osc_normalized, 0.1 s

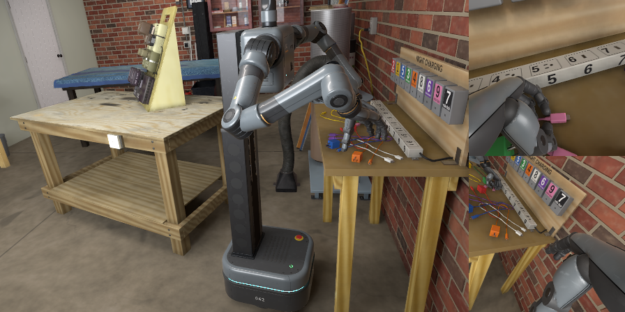R 421 -431 1058, 3 17 -99, 70 70 14, 96, tips 17 -13 122, 29 106 123, 6 107 125, -18 107 121. L 466 321 860, 1 -45 -90, -97 -23 10, 4, tips 18 -31 108, 25 -59 109, 6 -44 75, -13 -40 66. Base. Camera 404 -1438 1438, -33 86 -39, 94 33 -8

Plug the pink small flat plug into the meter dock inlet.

[0.000, 0.000, 0.000, 0.000, 0.000, 0.000, -1.00, 0.000, 0.000, 0.000, 0.000, 0.000, 0.000, 0.000, 0.000, 0.000, 0.000, 0.000, 0.000, 0.000, 0.000, 0.000, 0.000, 0.000, 0.000, 0.99, -0.002, -0.009, 0.001, 0.002, 0.013, 0.000, 0.000, 0.000, 0.000, 0.000, 0.000, 0.000, 0.000, 0.000, 0.000]
